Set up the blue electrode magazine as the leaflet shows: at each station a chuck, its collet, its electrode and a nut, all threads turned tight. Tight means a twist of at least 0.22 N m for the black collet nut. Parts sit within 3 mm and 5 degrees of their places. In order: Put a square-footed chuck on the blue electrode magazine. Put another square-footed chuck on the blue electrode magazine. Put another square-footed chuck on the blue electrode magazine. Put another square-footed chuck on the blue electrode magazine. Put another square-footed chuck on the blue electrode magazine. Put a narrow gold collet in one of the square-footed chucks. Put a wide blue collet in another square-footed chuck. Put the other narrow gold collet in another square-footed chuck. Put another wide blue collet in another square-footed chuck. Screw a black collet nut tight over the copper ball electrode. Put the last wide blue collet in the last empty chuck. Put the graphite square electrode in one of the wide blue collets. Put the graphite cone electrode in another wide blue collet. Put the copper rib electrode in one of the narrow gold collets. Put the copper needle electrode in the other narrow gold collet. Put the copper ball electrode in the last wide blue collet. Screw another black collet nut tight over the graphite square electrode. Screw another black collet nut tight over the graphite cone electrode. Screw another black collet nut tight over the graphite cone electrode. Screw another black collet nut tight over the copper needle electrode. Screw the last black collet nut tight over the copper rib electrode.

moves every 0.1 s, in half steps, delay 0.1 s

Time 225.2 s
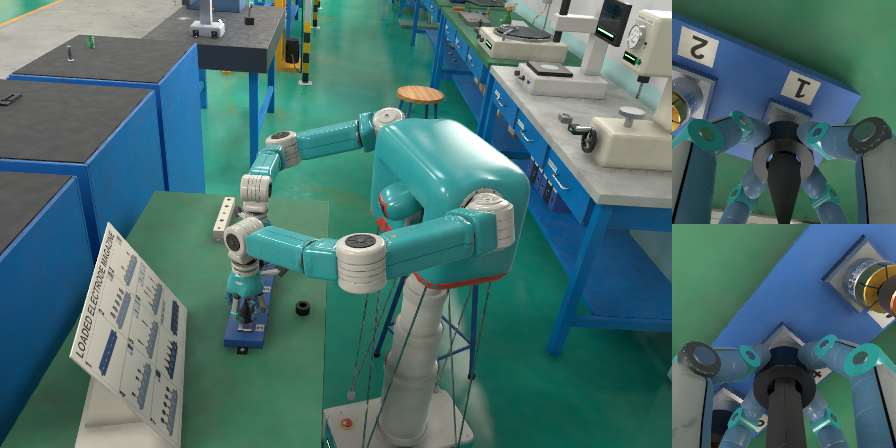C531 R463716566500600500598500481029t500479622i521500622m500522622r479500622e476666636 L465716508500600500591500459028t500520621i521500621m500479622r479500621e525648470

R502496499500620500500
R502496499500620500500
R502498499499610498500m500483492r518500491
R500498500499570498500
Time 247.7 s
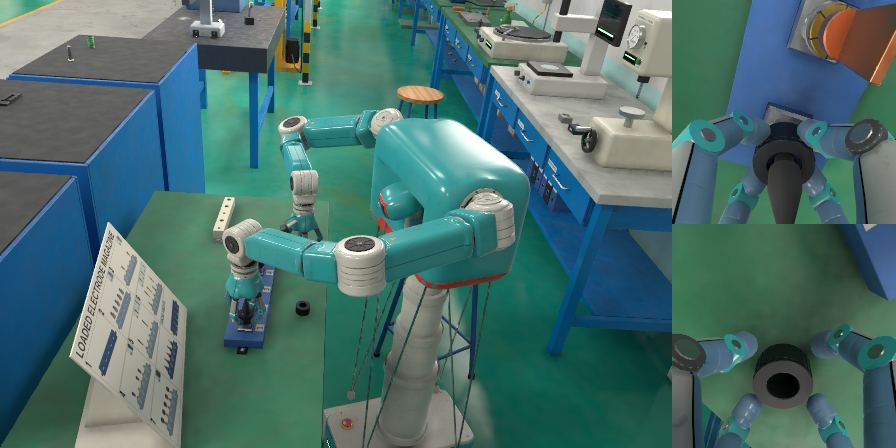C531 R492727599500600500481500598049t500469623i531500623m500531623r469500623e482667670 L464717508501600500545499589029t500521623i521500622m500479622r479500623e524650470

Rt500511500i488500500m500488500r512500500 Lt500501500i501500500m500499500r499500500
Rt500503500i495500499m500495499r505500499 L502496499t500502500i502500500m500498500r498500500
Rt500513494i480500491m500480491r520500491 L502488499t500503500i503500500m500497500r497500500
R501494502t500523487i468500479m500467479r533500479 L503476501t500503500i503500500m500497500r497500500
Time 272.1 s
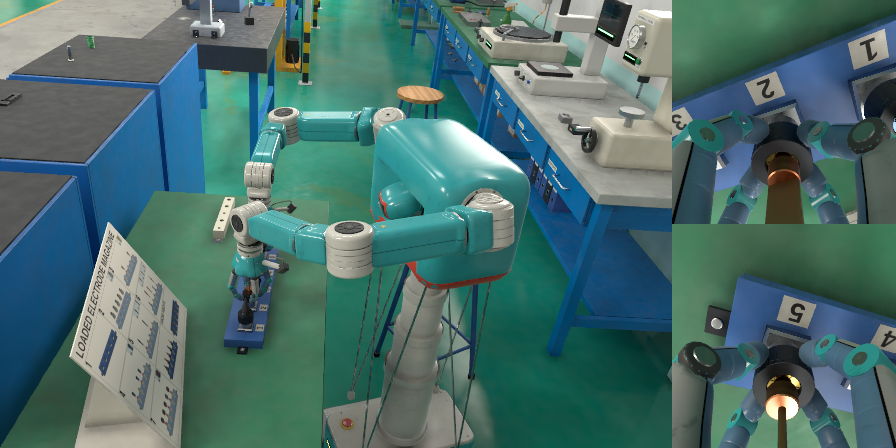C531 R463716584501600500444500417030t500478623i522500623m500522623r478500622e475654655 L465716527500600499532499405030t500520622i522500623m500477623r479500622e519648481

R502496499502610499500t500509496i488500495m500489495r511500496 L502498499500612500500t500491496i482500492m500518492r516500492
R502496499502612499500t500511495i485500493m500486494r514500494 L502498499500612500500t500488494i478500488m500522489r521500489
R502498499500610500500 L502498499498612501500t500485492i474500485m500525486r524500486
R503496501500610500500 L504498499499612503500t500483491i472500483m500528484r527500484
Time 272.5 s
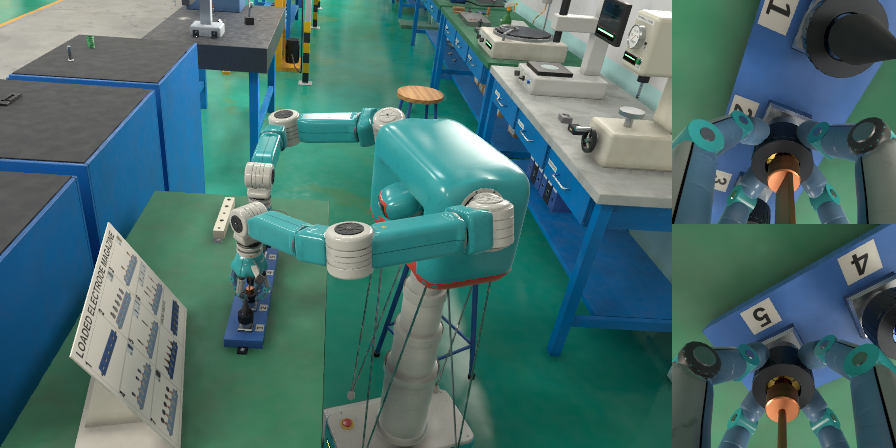C531 R463716584500600500401500484030t500478623i521500623m500522622r478500622e475656655 L464716527500600500452500412030t500520622i521500622m500477622r479500622e520648481

R503496501502612499500m500485493r515500493 L504496499499612503500
R502496499502612499500t500512495i484500493 L504496499498612501500i471500483m500529484r527500484
R502496499500610500500m500484493 L502498499498612501500t500483490m500529483r528500483
R503496501500610500500 L502498499498612501500
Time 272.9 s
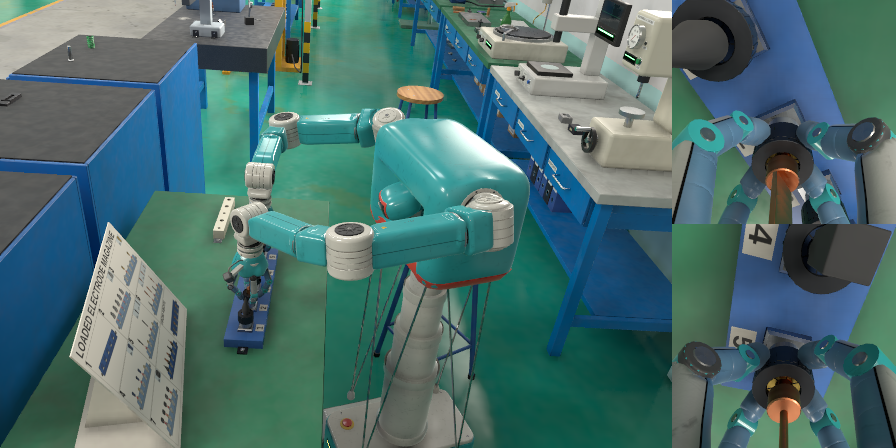C531 R463716584500600500421500561030t500479623i521500622m500522622r478500622e475658655 L464716527499600500403499477029t500520622i521500622m500478622r479500622e520648481

R502496499502610499500 L504498499498614501500
R502496499502610499500 L504498499498614501500t500482490i470500481m500529482
R502496499500612500500 L503498497500612500500i469500481m500530482r529500482
R502496499500612500500 L503498497500612500500t500481489i469500480m500531481r530500481
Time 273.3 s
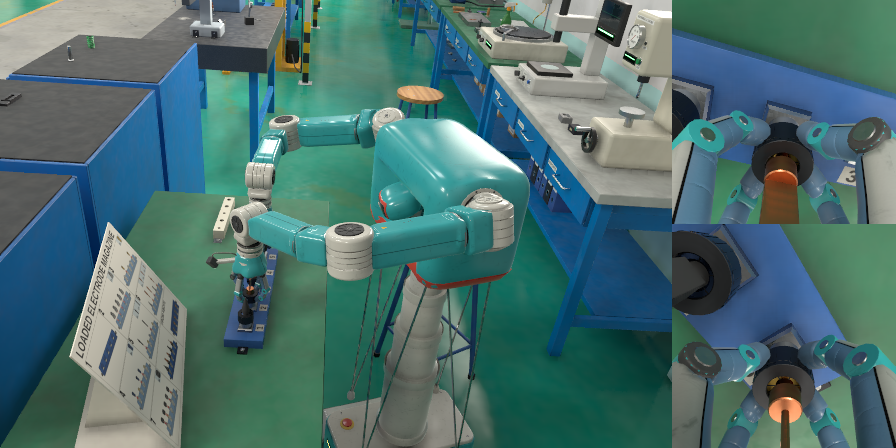C531 R463716584499600500491500600029t500479623i521500623m500522622r478500622e476660655 L464716527500600501418499557029t500520621i521500622m500478622r479500622e520649481

R502496499501610497500 L503498497498612501500
R502496499501610497500 L501498497498612501500
R502496499502610499500 L501498497498612501500
R502496499502610499500t500511495i485499493m500485494 L503498497498612501500
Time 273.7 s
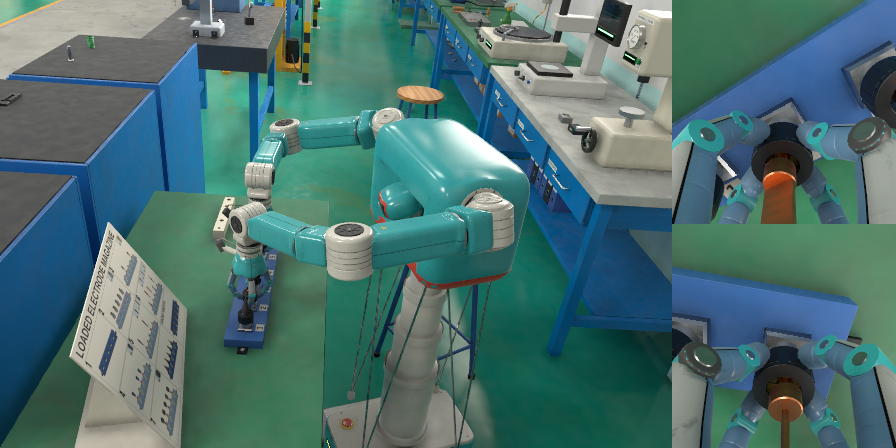C531 R463716584500600500567500574030t500479623i521500623m500522622r478500622e476663655 L464716527501600501487499599029t500520621i521500622m500478622r479500622e520649481

R502496499500612500500 L503498497498612501500
R502496499500612500500 L501498497498612501500
R502496499502610499500e506522498 L501496497500612500500i468500479m500531480
R502496499502610499500 L501496497500612500500
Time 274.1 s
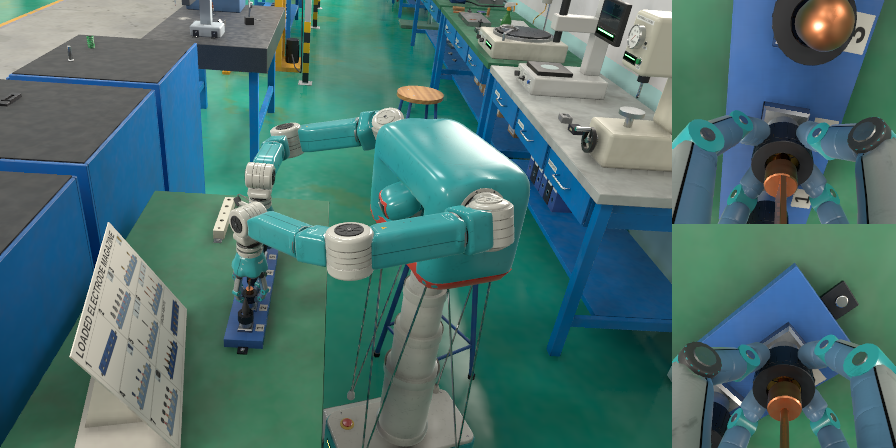C531 R463716584500600500600500501030t500479623i521500623m500522623r478500622e477666655 L465716527501600500565499576029t500520621i521500622m500478622r479500622e519649481

R502496499500610500500t500513494i483499492m500483492r516499493 L501498497499612503500
R502496499500610500500t500511495i485499493m500485493r514499494 L501496497499612503500
R502496499499612498500t500513494i483499492m500483492r516499493 L499496498498612501500
R499496498499612498500t500511495i486499493m501486493r514499494 L499496498498612501500
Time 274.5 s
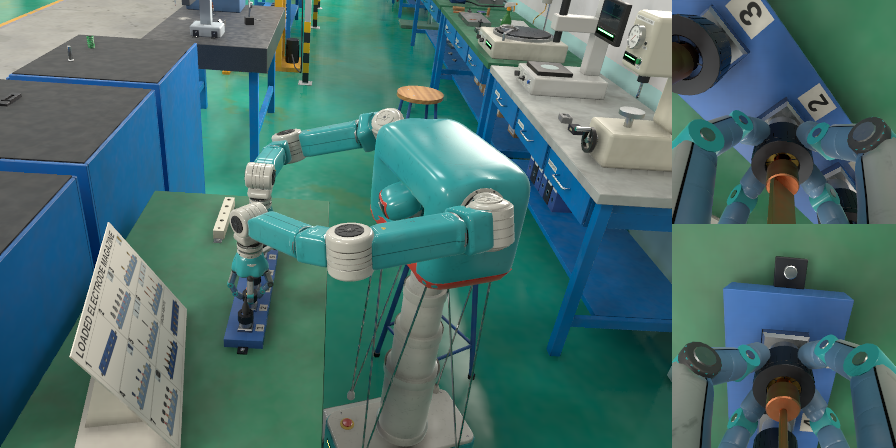C531 R463716584500600500569500428030t500479623i521500623m500522622r478500622e478670654 L465716527501600500600499503029t500520621i521500622m500478622r479500622e520649481

R500496500502602499500t500512495i484499493m501484493 L499496498498604501500
R502496499502564499500t500513493i482499491m501482491r517499492 L501496497498566501500
R502496499500524500500t500515492i479499489m501480489r519499490 L502496499500524500500
Rt500511495i485499493m501486493r514499494
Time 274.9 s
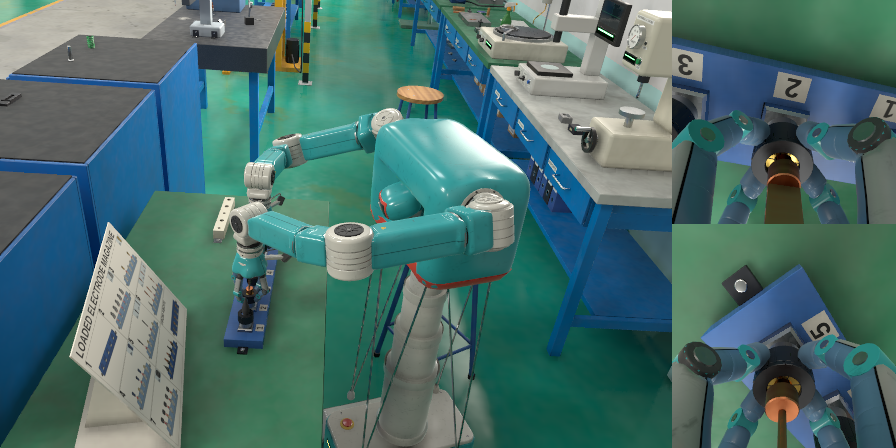C531 R463716584501600501516501401029t500479623i521500622m500522622r478500622e479674653 L465716527501600499584499445029t500520621i521500622m500478622r479500622e519649481

Rt500512495i484499493m501485493r514499494
Rt500510496i487499495m501488495r512499495 Lt500485493i474500486m499525487r524500487
Rt500503499i495500499m500496499r504500499 Lt500495498i490500497m500509497r509500497
Rt500499500i501500500m500501500r499500500 Lt500501500i501500500m500499500r499500500
R500496500500498500500t500498500i502500500m500502500r498500500 L500496500500498500500t500502500i502500500m500498500r498500500
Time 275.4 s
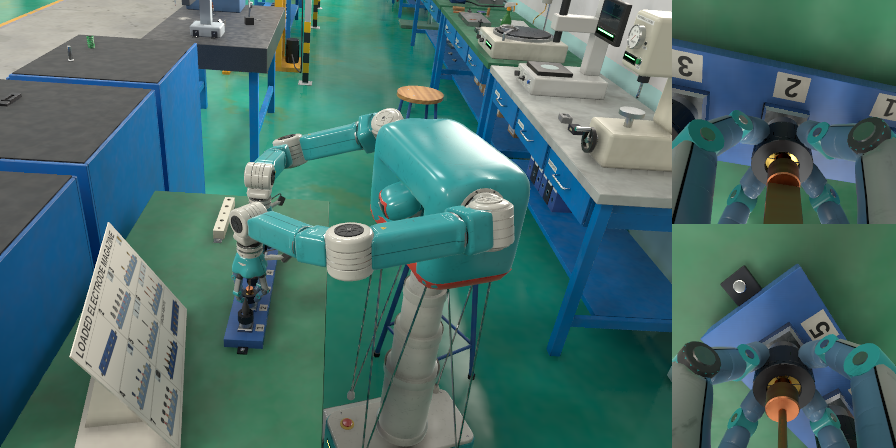C531 R463716584500600500516500401031t500478623i522500623m500522623r478500623e479674653 L465716527501600500584499445030t500520622i522500623m500477623r479500622e520649481

R500498500500492500500t500497499i503500499m500503499r497500499 L500498500500490500500t500503500i503500500m500497500r497500500
R502498499500456500500t500496500i503500500m500504500r496500500 L502498499500454500500t500504500i503500500m500497500r496500500
R503498501498414501500t500494500i506500500m500505500r495500500 L502498499500414500500t500506501i505500500m500496500r494500501
R503496501498394501500m500505501r495500501 L503496501500394500500i505500500m500496500
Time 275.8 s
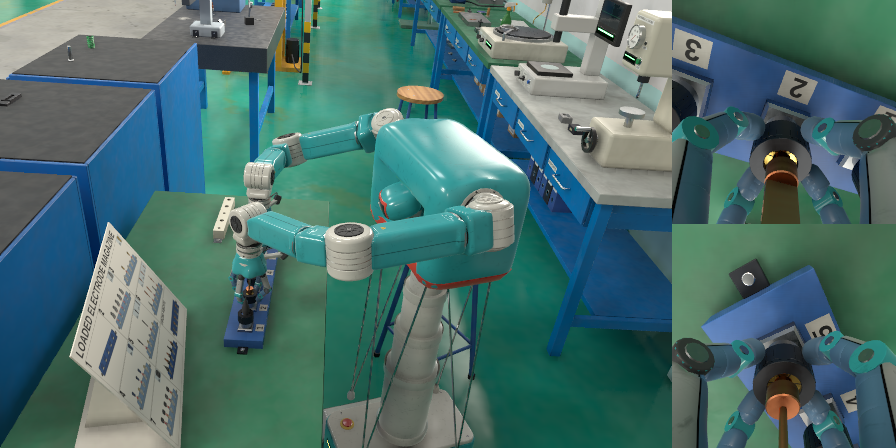C531 R463716584501600500538500408038t500474623i525500623m500525622r474500622e479673653 L465716526501600500594499467038t500524622i526500623m500474623r475500622e519649481

R503496501499390503500 L501496502500390500500t500504501r496500501
R503498501501390502500 L503496501502388499500
R502498499500390500500 L503498501502388499500t500502500
R502496499498388501500m500501500 L502498499500388500500r499500500
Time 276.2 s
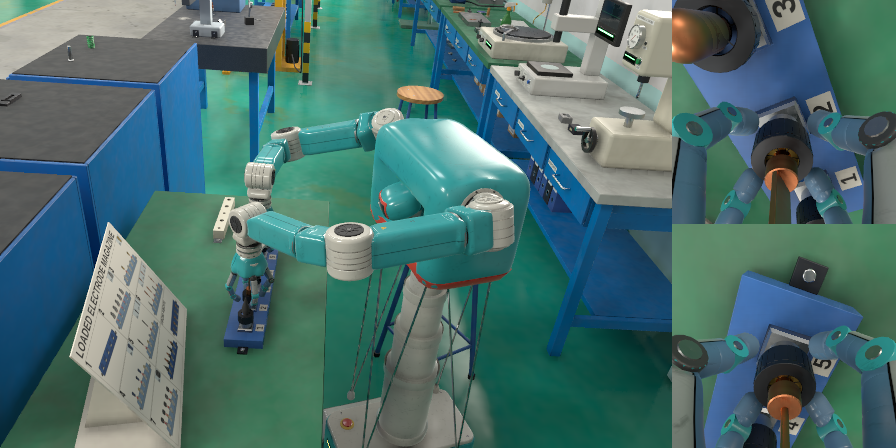C531 R463716584500600501594500465046t500470623i530500623m500529623r471500623e478669654 L465716526501600500588499547045t500529623i530500623m500470623r471500623e519649481

R503496501498388501500 L501496502500388500500t500501500
R503496501498390501500 L501496502500388500500
R503498501499390503500 L502496499502388499500
R500496500499388503500 L502498499502388499500
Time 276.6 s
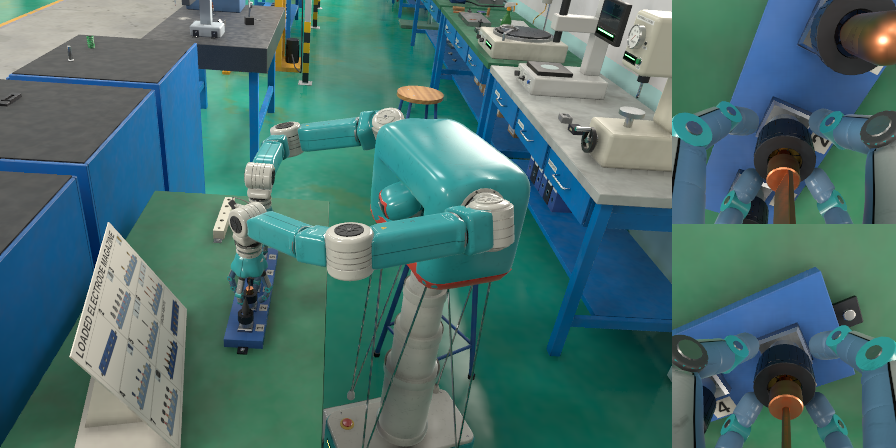C531 R463716584500600500589500545047t500470623i530500623m500530623r471500623e477665655 L464716526501600500525499597047t500530623i530500623m500470623r470500623e519649481

R503498501500388500500 L503496501500388500500
R503496501498390501500 L503496501500388500500
R501496502498390501500 L503496501500388500500
R500496500498390501500 L502498499500388500500
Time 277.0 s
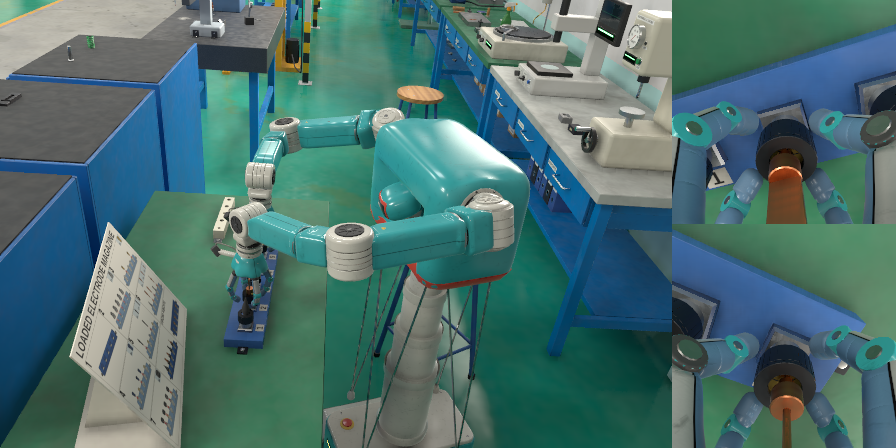C531 R463716584500600500527500596047t500470623i530500623m500530623r471500623e476662655 L464716526500600501445499583047t500530623i530500623m500470623r470500623e520649481

R502498499498390501500 L503498501500390500500
R503498501499388503500 L503496501502388499500
R503496501499388503500 L503496501502388499500
R503496501500390500500 L502496499500388500500
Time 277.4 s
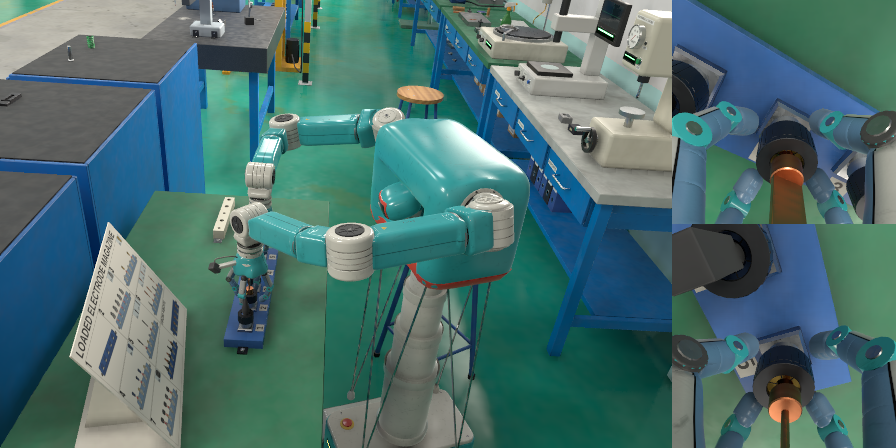C531 R463716584499600499447500585047t500470623i530500623m500530623r471500623e476659655 L465716526500600501401499515047t500530623i530500623m500470623r470500623e520649480

R500498500500398500500 L500498500500388500500
R500498500498434501500 L501498502500388500500
L503498501502388499500
L503496501502388499500
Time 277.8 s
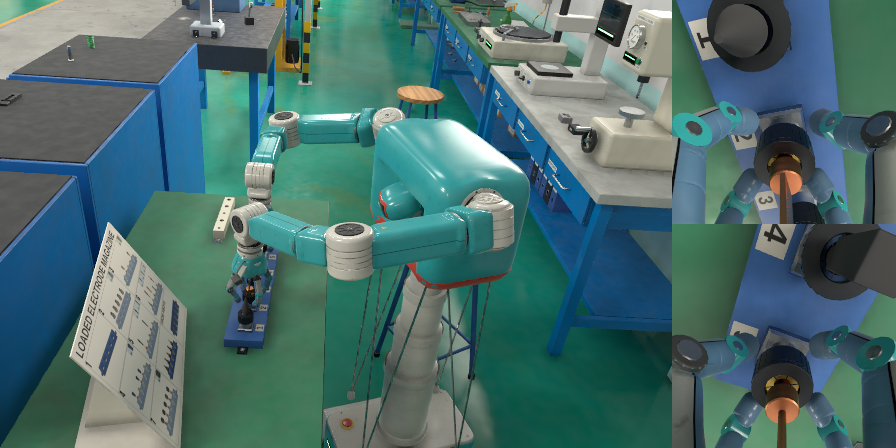C531 R463716584500600499409500541047t500470623i530500623m500530623r471500623e475657655 L464716526499600500422499437047t500530623i530500623m500470623r470500623e520649481

L503496501502388499500
L503496501500388500500
L503496501499388498500
R503496501 L502496499502388499500
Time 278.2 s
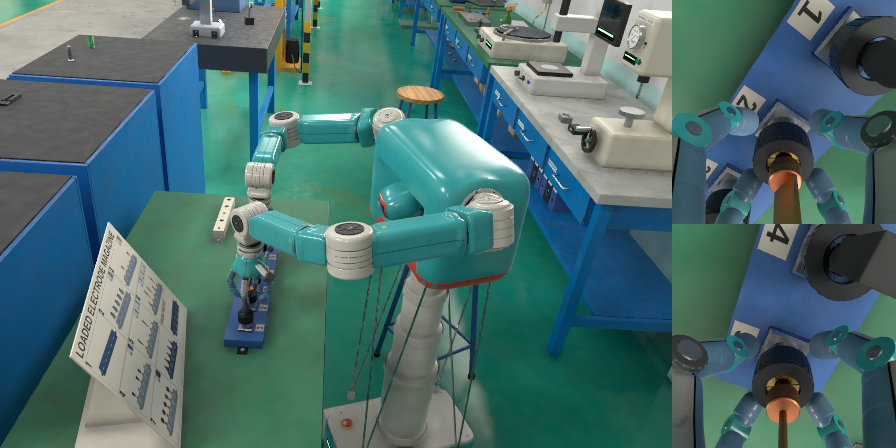C531 R463716584500600499409500541047t500470623i530500623m500530623r471500623e475658656 L465716527499600499495499400047t500530623i530500623m500470623r470500623e520648481

L500498500502396499500
L502498499500434500500
hold
hold
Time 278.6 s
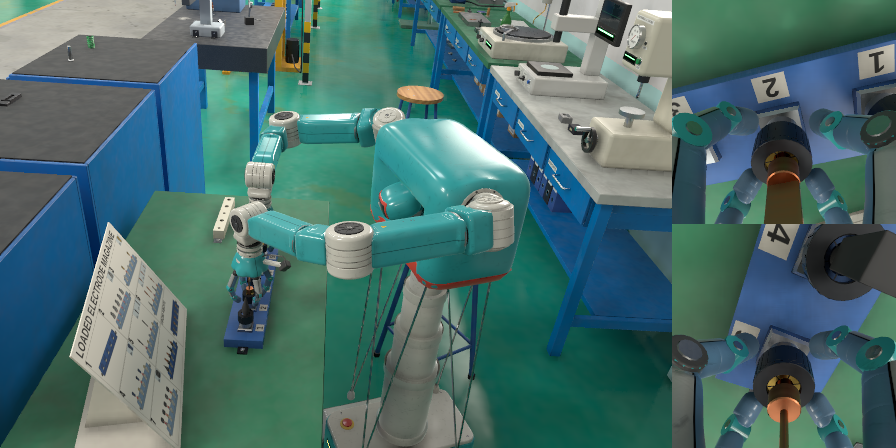C531 R463716584500600499409500541047t500470623i530500623m500530623r471500623e475657656 L465716526500600499552499415047t500530623i530500623m500470623r470500623e519648481

hold
Rt500508500i492500500m500492500r508500500 Lt500492500i495500500m500508500r505500500
Rt500511500i488500500m500488500r511500500 L501496502500502500500t500490500m500509500
Rt500507500i493500500m500493500r506500500 Lt500496500i495500500m500504500r505500500
Rt500509497i486500495m500486495r514500495 Lt500496500i495500500m500502500r505500500
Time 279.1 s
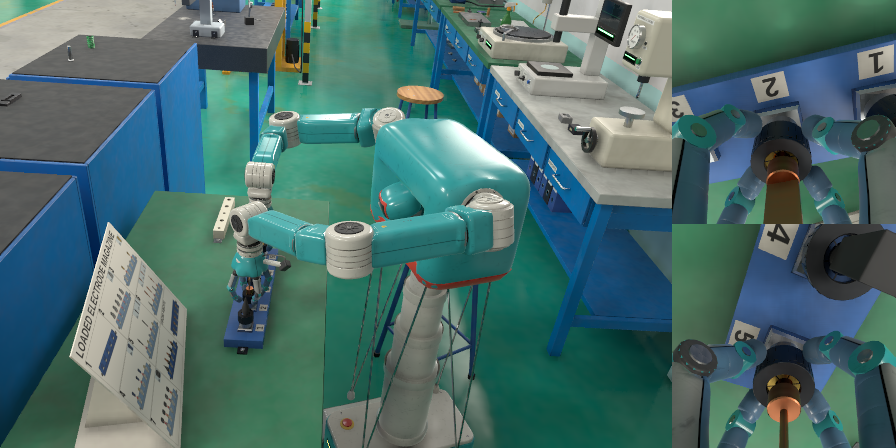C531 R463716584500600499409500541033t500477623i523500623m500523623r477500623e475657656 L465716527500600499552499414034t500523623i527500623m500476623r474500623e519648481

Rt500517490i475500485m500474485r526500485 L502498499i495500500m500499500r505500500
Rt500521488i470500481m500469481r531500481 L502500499500508500500t500499500i499500500m500502500r502500500
Ri472500483m500471482 L502500499500546500500t500491496i487500494m500515494r514500494
R502496499500502500500t500520488i471500482m500470481r531500481 L502500499500586500500t500484492i476500487m500526487r524500487
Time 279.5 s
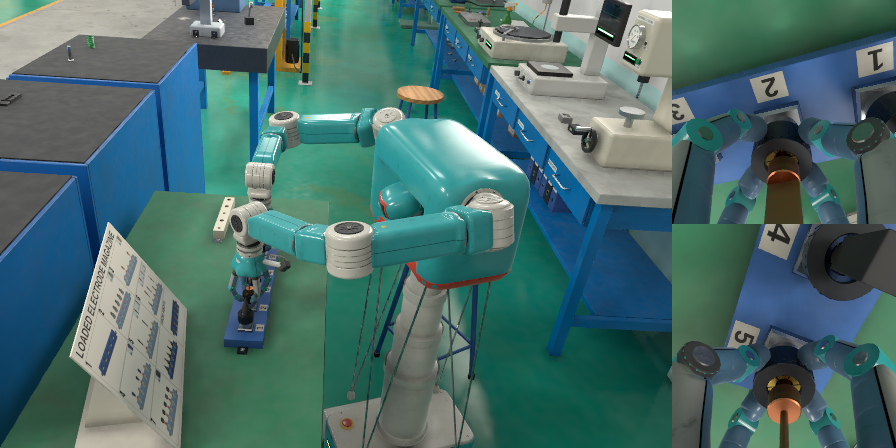C531 R463716584500600499409500541029t500479622i521500622m500521622r479500622e475658656 L465716526500600499546499411033t500522623i524500623m500475623r477500623e519648481

Rt500521488i470500481 L502498499498606501500t500485492i477500488r522500488
Rr531500480 L502496499499610503500t500489494i482500491m500520490r517500491
Rm500469480 L502496499498612501500t500489495i483500492m500519491r517500492
L504496499498612501500t500488494i481500490m500522489r519500490
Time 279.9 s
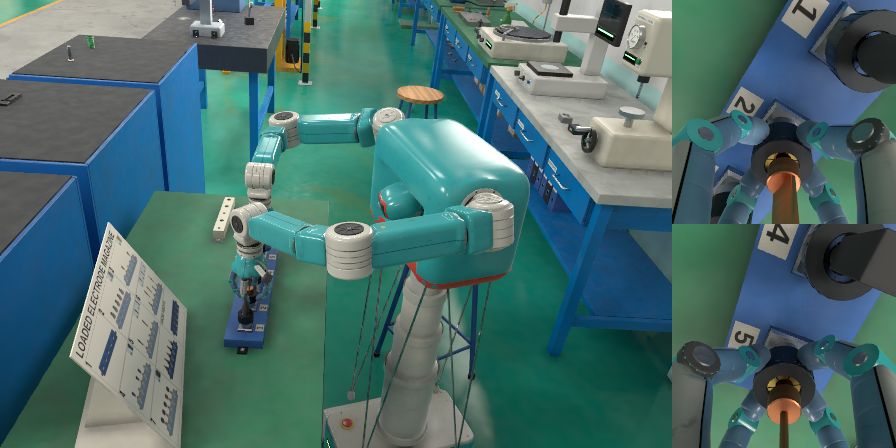C531 R463716584500600499409500541028t500479622i521500622m500521622r479500622e475658655 L464717527499600500470499404030t500520622i522500622m500477623r479500622e520649481

L504496499500612500500t500485492i477500488m500525486r523500487
L504498499500612500500t500483491i475500486m500528484r525500485
L504498499498612501500
R502498499500506500500 L504496499498612501500
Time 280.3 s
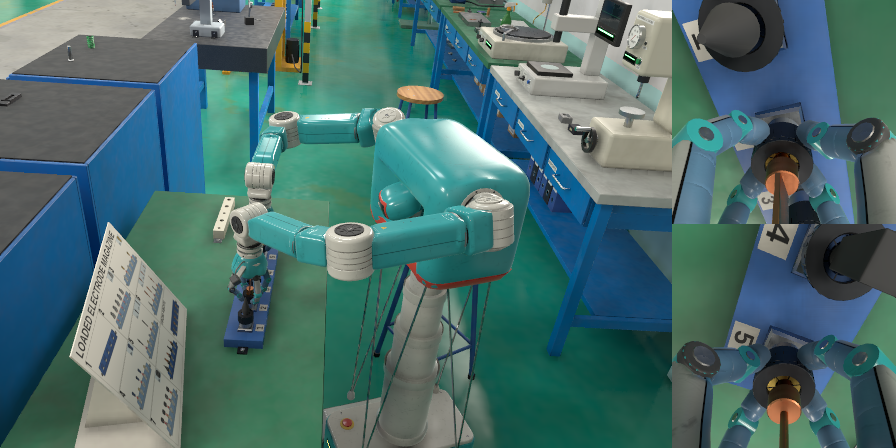C531 R463716584500600499409500541028t500479622i521500622m500521622r479500622e475658655 L464717527499600500409500458029t500520622i522500622m500478622r479500622e520649481

R502498499500540500500 L504496499498612501500i475500486
R502500499500578500500 L504498499498612501500
R502500499502598499500t500522487i469500479m500468478r533500478 L501498497498612501500
R502500499502602499500t500523486i467500478m500466477r535500476 L501498497500612500500
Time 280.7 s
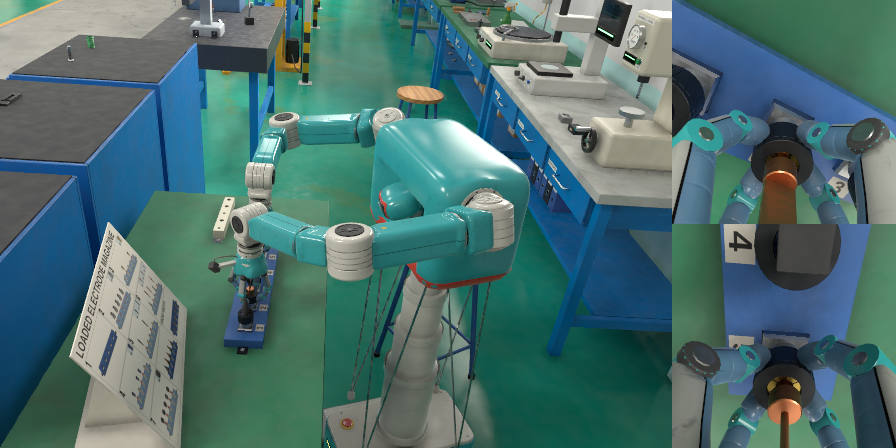C531 R463716584500600499431500573028t500479622i521500622m500521622r479500622e476658656 L465717527499600500408499539029t500520622i522500622m500478622r479500622e520649481

R502500499502602499500t500526483i464500473m500463472r538500472 L503498497500612500500
R503500501500602500500t500529480i461500469m500460468r540500467 L503496497498612501500
R503500501500602500500 L501496497498612501500
R502498499502602499500 L501498497498612501500
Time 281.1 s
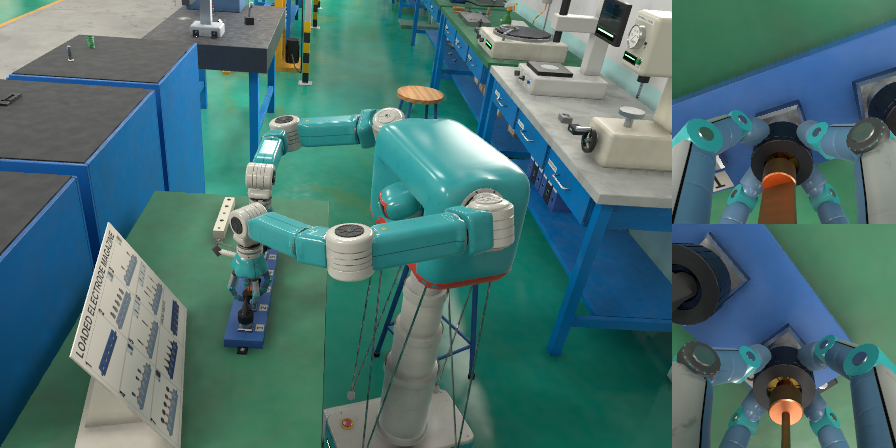C531 R463716584499600499501501600028t500480622i520500622m500521622r479500622e476661655 L465717527500600501467499594029t500520622i522500622m500478622r479500622e520649481

R502498499502602499500 L501498497498612501500
R502498499500602500500 L501496497498612501500
R502498499499602498500 L501496497498612501500
R502498499501598497500 L501496497499612503500
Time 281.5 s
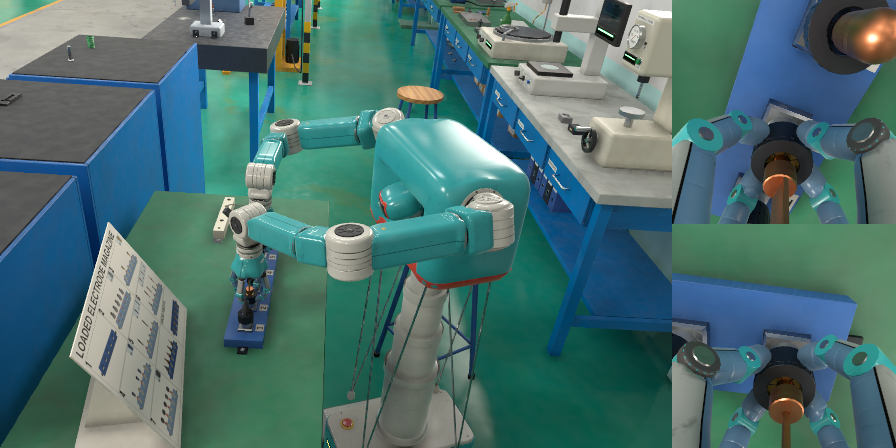C531 R463716584499600500569501572028t500480622i520500622m500521622r479500622e476663655 L465717527501600500548499588029t500520622i522500622m500478622r479500622e520649481

R502498499502574499500 L501496497499612503500
R502498499500550500500 L499496498498612501500
R502498499500540500500 L499496498498612501500
R502498499500538500500 L499496498498612501500
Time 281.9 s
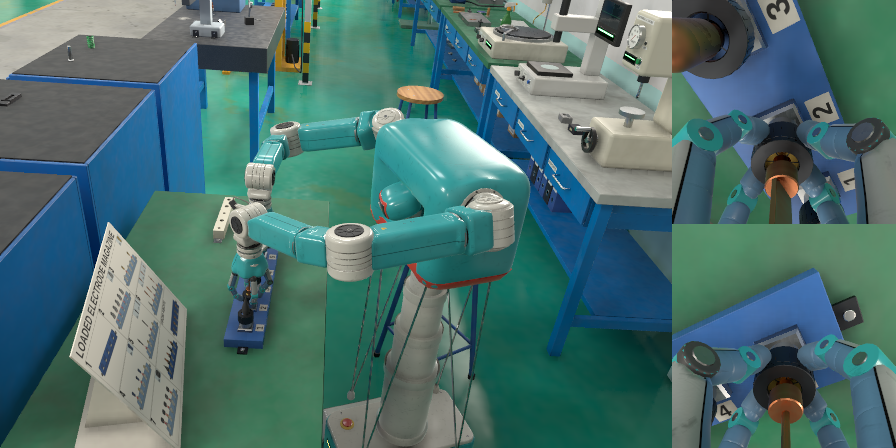C531 R463716584500600500596500530028t500480621i521500622m500521622r479500622e477665655 L465717527501600500597499524029t500520622i522500622m500478622r479500622e520650481

R502498499500538500500 L499496498498612501500
R502498499500536500500 L500496500498604501500
R502498499499528498500e503512497 L502496499500566500500
R502498499499518498500 L502496499500524500500
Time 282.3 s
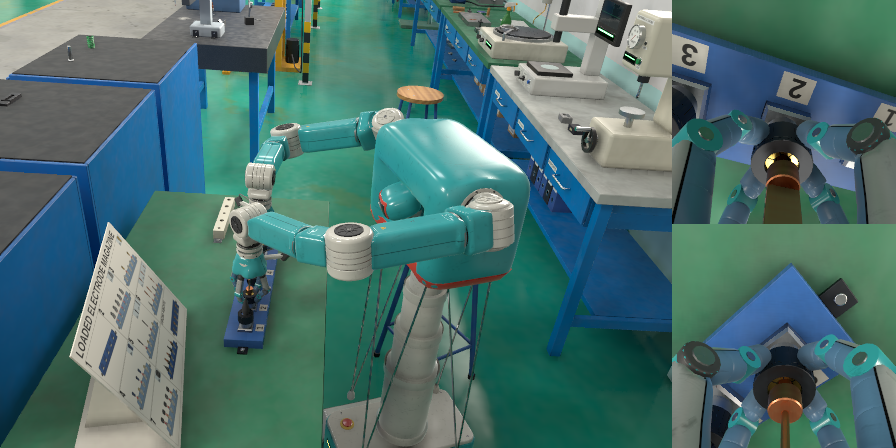C531 R463716584499600501600500504028t500480621i521500622m500521622r479500622e477666655 L465717527501600499586499449029t500520622i522500622m500478622r479500622e519649482

R502496499500498500500 L502498499500496500500t500488494i482500491m500521490r517500492
Li482500492m500520491
Lr516500492
Lm501520490
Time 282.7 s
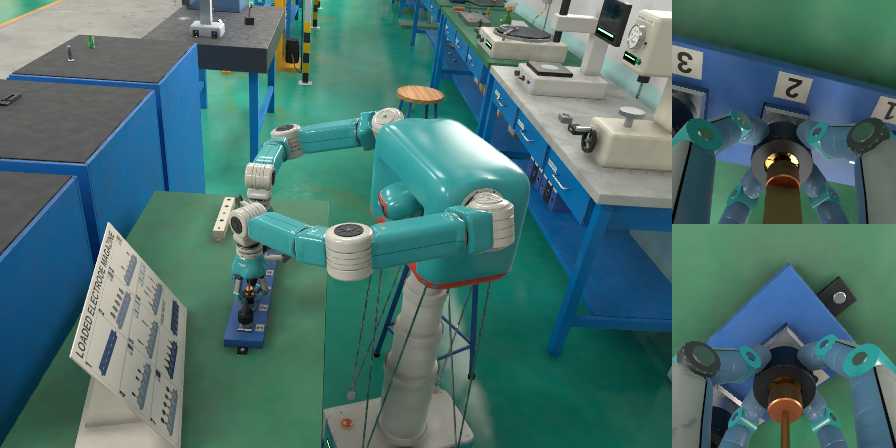C531 R463716584500600501600500504028t500480622i521500622m500521622r479500622e477667655 L465717527501600499585499448030t500520622i522500622m500477623r479500622e519649481

hold
Rt500523486i467500478m499465476r534500476 Lt500491495i485500493m500517492r514500494
R502498499500500500500t500510496i485500494m500485494r515500494 Lt500496499i494500498m500507498r505500498
Rt500499500i500500501m500501500r499500500 L502498499500498500500t500501500i501500500m500499500r499500500
R502498499500500500500t500498500i502500500m500502500r498500500 Lt500502500i502500500m500498500r498500500
R502496499t500497500i502500500m500503500r497500500 L502498499500494500500t500503500i503500500m500497500r497500500
R502486499t500497500i503500500m500503500r497500500 L503498501500460500500t500504500i504500500m500497500r496500500
R503470501t500494500i506500500m500506500r494500500 L503496501500420500500t500506500i506500500m500495500r494500500
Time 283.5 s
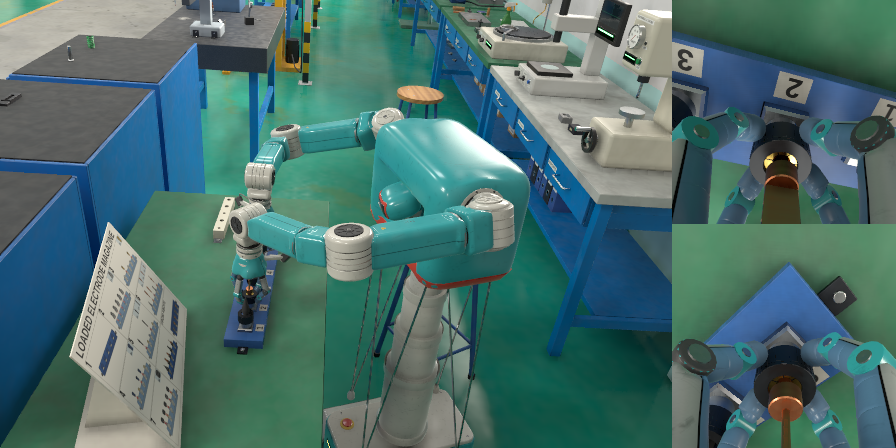C531 R463716584500600501600500504035t500476622i524500623m500524623r476500623e477667655 L465717526501600499588499453036t500523622i525500622m500474623r476500622e519649481

R501450502t500495501i507500500 L501496502500400500500t500506500i504500500
R501434502t500496501i505500500 L501496502500394500500t500504501r496500501
R504418505 L503496501502392499500i501500501
R509410512e490432508 L502496499502392499500t500501501
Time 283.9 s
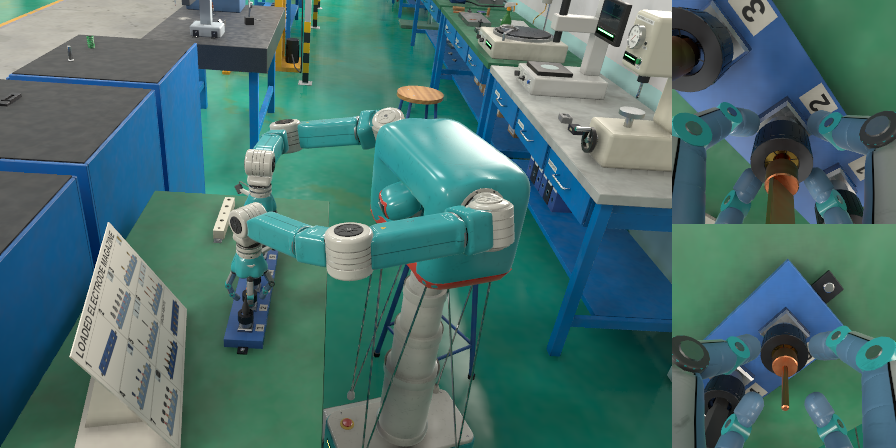C531 R463705584500600500600500504045t500471623i530500623m500530623r471500623e476662654 L465717527501600499597499525046t500529623i529500623m500470623r471500623e519649482

R522420535t500499500e498430535 L502496499500392500500r499500500
R536436561e511440562 L503496501500392500500
R546456583e524448581 L501496504500394500500
R552470592e535460592 L501498502500394500500
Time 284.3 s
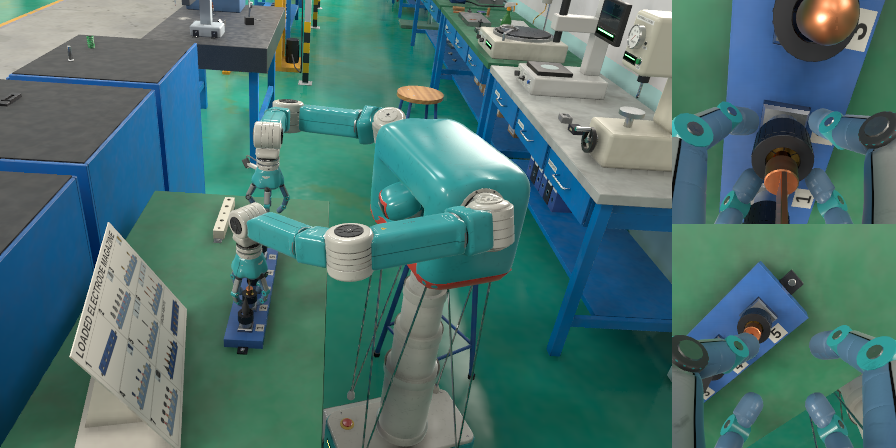C531 R469689594499600500600501504046t500470623i530500623m500530623r471500623e476649662 L465717526501600500549499587047t500530623i530500623m500470623r470500623e520649481

R554476593 L502498499500392500500
R553478589502498499500 L504498499502392499500
R543478574 L500492500501392502500
R534486556 L503498501500392500500
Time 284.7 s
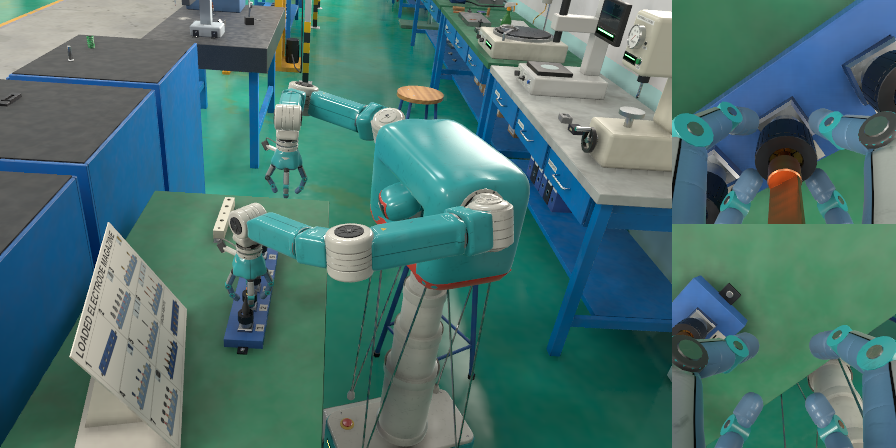C531 R480684613499600500600501504047t500470623i530500623m500530623r471500623e485641682 L465717526501600501471499596047t500530623i530500623m500470623r470500623e520649481

R520492529 L503498501500392500500
L503498501502392499500
L500498500502392499500
R500498500 L502498499500392500500
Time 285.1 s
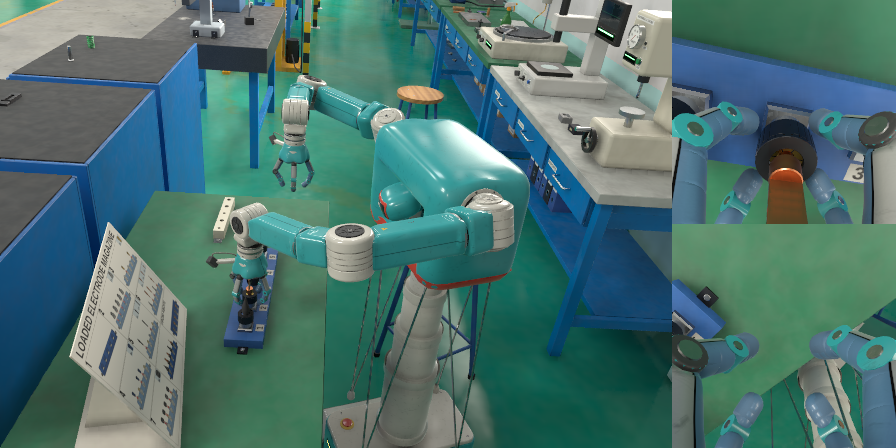C531 R483683618499600501600501504047t500470623i530500623m500530623r471500623e491638689 L465717526500600501411499545047t500530623i530500623m500470623r470500623e520649480

R501496502500502500500 L503496501500394500500
L503496501500398500500
L500496500502432499500
L500498500500474500500
